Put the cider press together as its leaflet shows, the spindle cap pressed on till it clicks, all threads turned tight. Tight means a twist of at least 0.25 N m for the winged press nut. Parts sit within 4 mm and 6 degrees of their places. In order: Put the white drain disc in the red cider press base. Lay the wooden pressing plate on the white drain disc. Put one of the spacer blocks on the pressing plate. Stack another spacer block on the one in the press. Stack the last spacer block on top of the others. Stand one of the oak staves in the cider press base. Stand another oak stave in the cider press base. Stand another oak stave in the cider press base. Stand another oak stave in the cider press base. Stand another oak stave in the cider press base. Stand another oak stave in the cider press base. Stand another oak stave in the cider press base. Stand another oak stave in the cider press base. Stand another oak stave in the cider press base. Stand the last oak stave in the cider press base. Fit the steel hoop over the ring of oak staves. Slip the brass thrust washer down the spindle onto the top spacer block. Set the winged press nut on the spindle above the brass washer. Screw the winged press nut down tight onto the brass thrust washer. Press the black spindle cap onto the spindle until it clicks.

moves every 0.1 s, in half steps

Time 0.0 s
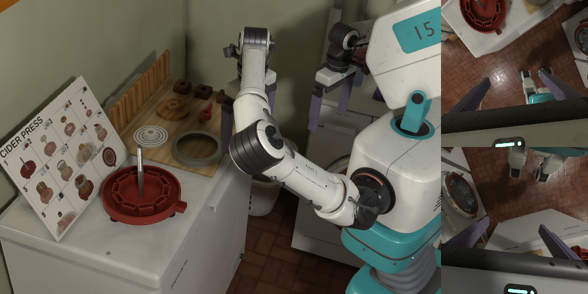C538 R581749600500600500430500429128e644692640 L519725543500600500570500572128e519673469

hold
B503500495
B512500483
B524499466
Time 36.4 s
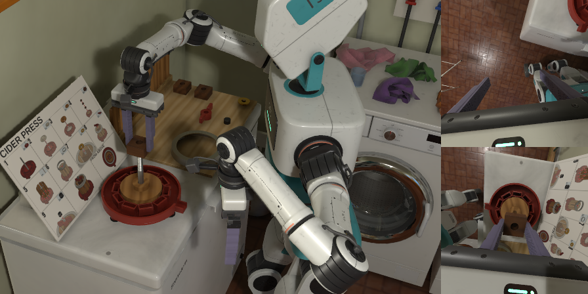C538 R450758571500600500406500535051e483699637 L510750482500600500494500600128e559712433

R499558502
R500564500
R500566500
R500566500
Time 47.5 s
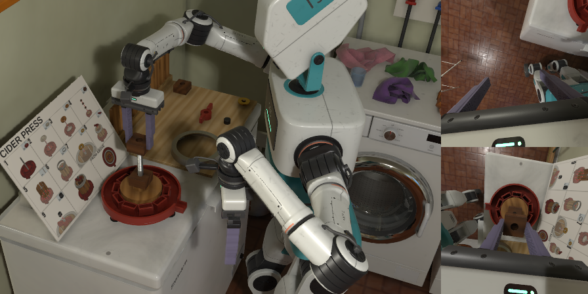C538 R450756571499600500406499534051e483699637 L510750482500600500494500600128e559712433

R500554500e495516507
R500562500
R500562500
R500562500
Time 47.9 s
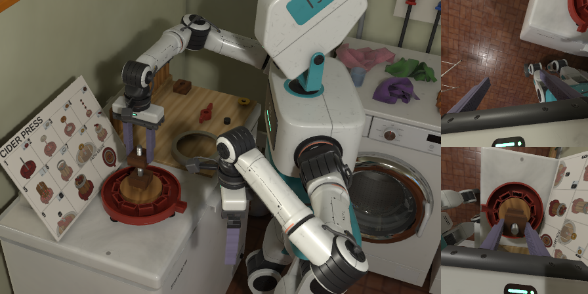C538 R450769571500600500406500535051e482704639 L510750482500600500494500600128e559712433

R500556500
R500540500
R500524500
hold
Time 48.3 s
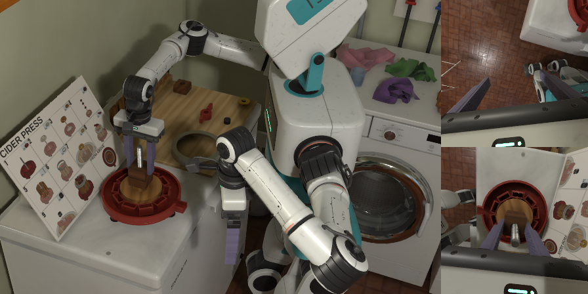C538 R450778571500600500406500534051e481709639 L510750482500600500494500600128e559712433

R499502502
hold
hold
R500500500500500500523
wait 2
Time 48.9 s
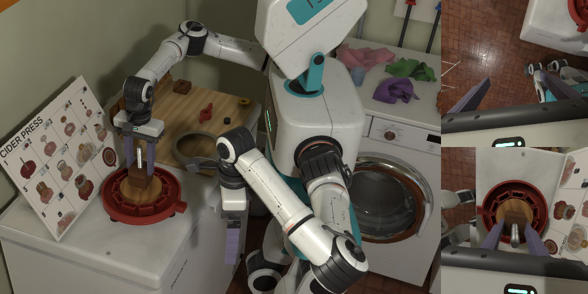C538 R450778571500600500406500535051e481709639 L510750482500600500494500600128e559712433

hold
hold
hold
R500498500
R503480508
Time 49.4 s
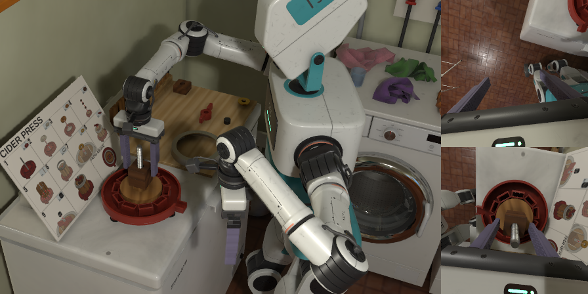C538 R450778571500600500406500535074e481709639 L510750482500600500494500600128e559712433

R507464522
R518462552
R527474584501504498500
R525488602501516498500
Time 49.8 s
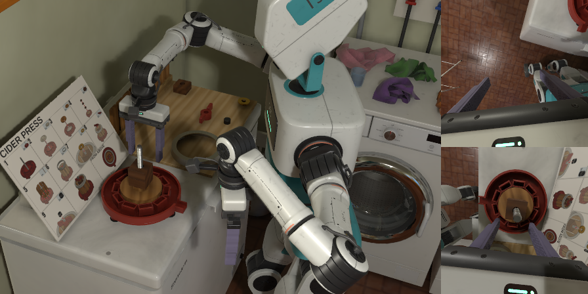C538 R453771582499600500407499536074e484706651 L510750482500600500494500600128e559712433

R521500607500526500500
R518510608500532500500
R514514608501536498500
R512516608501538498500e550508580
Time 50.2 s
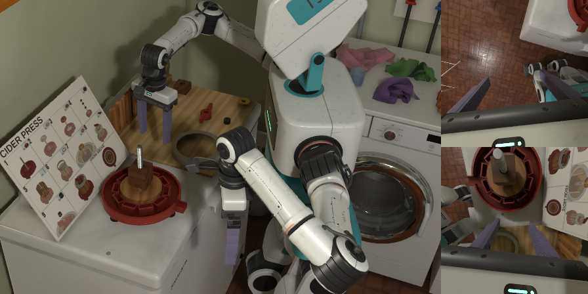C538 R457772605499600499417499556074e493707672 L510750482500600500494500600128e559712433

R512518608501540498500
R514516608501540498500
R514516608501538498500
R512516606501538498500
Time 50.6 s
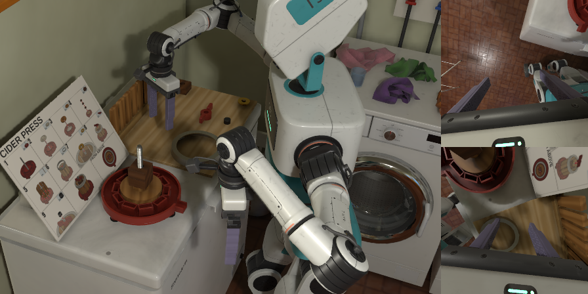C538 R459776629499600499437500578074e506711688 L510750482500600500494500600128e559712433

R512516606503538499500
R512516608503538499500
R512516608500538500500
R512516608500538500500
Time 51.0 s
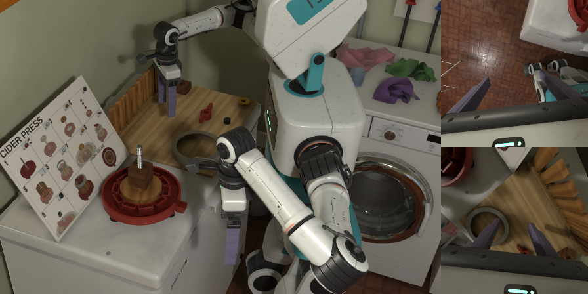C538 R462779652500600499462501593074e521716699 L510750482500600500494500600128e559712433

R512516606503538499500
R512516608503538499500
R512516608502538501500
R512514608502538501500
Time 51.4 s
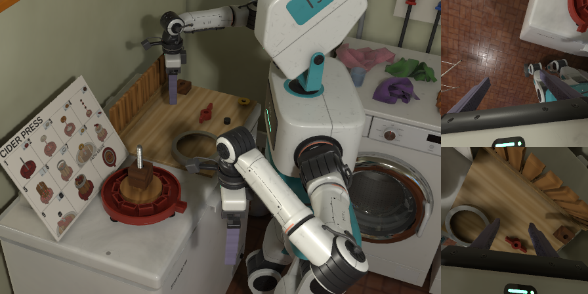C538 R465783675500600500490500600074e534720705 L510750482500600500494500600128e559712433

R512514606500538500500
R512516608500536500500
R512518608503536499500
R511522603503532499500
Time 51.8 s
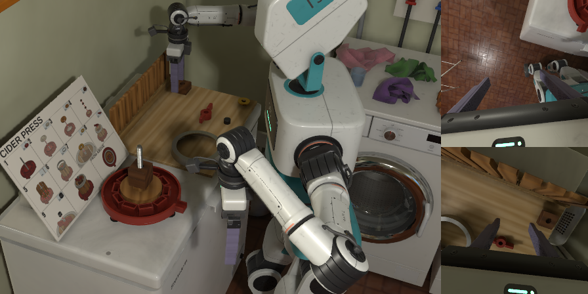C538 R467786699500600499519501598074e542723707 L510750482500600500494500600128e559712433

R511528599502526501500
R509534592502520501500
R509538583502512501500
R506534562502506501500
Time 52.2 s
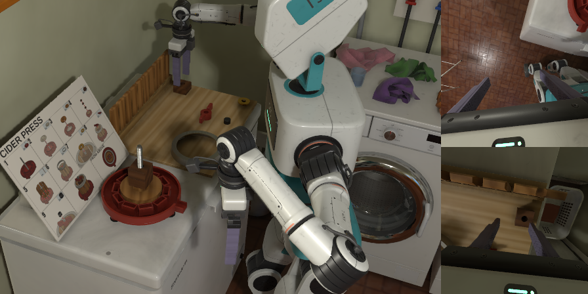C538 R470793719500600499534501594074e544724707 L510750482500600500494500600128e559712433

R504524540
R502512518
R500504504
hold
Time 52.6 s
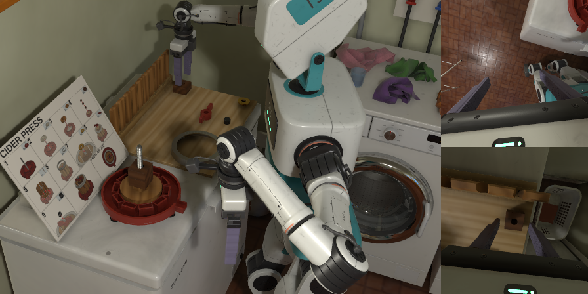C538 R470797724500600500535500594074e543724707 L510750482500600500494500600128e559712433

hold
R500518500
R500538500
R498542499
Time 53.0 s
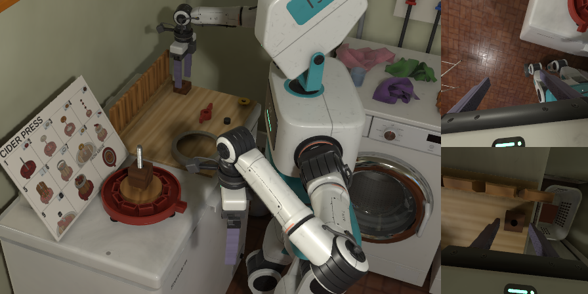C538 R470801724500600500535500594074e543724707 L510750482500600500494500600128e559712433

R498534499
R500520500
hold
hold
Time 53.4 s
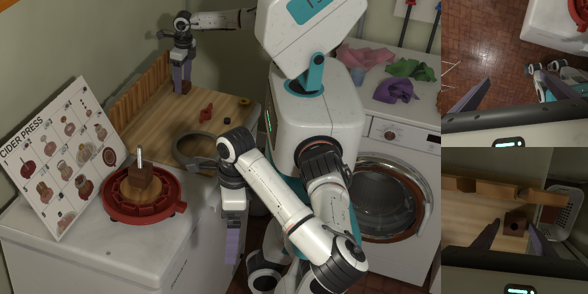C538 R470805724500600500534500594074e542725707 L510750482500600500494500600128e559712433

hold
R500500500500500500460
R500500500500500500460
R500500500500500500460
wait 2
R500500500500500500460
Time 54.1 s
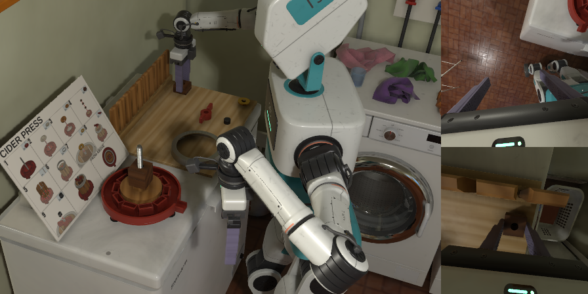C538 R470805724500600500534500594051e542725707 L510750482500600500494500600128e559712433

R500500500500500500490
R500500500500500500490
R500488500500500500490
R500466500
R498442489500498500500
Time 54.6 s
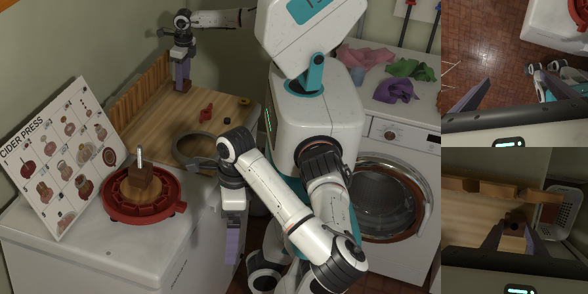C538 R470802724500600500534500594051e543724707 L510750482500600500494500600128e559712433

R496422471500492500500
R493424446500482500500
R490442421500474500500
R487458402499468497500
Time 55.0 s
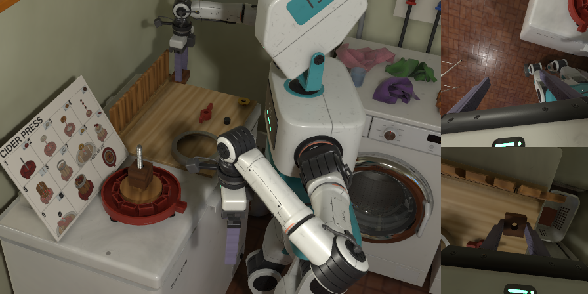C538 R469787713499600501523499597051e544723707 L510750482500600500494500600128e559712433

R485464395499466497500
R485466395498466499500
R487468396498466499500
R487468396498466499500
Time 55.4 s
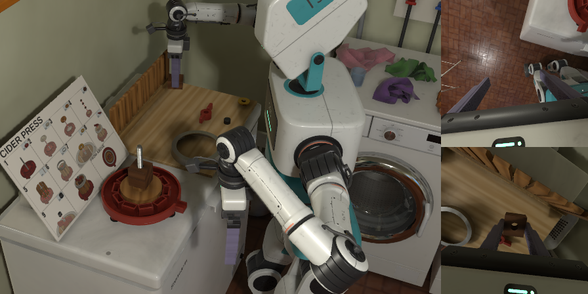C538 R466780691500600501497499600051e539722706 L510750482500600500494500600128e559712433

R485466395498466499500e456484487
R485466395498466499500e451480483
R487468396498466499500e446478479
R487468396500466500500
